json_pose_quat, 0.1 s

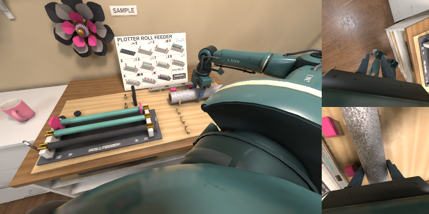R 302 -550 897, 0 1 -100, -85 52 0, 61. L 331 331 1051, 0 0 -100, 34 -94 0, 32. Base. Head -45 45. Camera 87 -57 1295, 50 -50 -71, -71 -71 0
{"right": {"position": [0.302, -0.550, 0.897], "rotation": [0.002, -0.490, 0.872, 0.002], "gripper": 0.061}, "left": {"position": [0.331, 0.331, 1.051], "rotation": [0.000, 0.985, 0.175, 0.001], "gripper": 0.032}, "base": [0.000, 0.000, 0.000], "head": [-0.785, 0.787]}

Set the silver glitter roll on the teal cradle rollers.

{"right": {"position": [0.301, -0.550, 0.897], "gripper": 0.050}, "head": [-0.783, 0.787]}
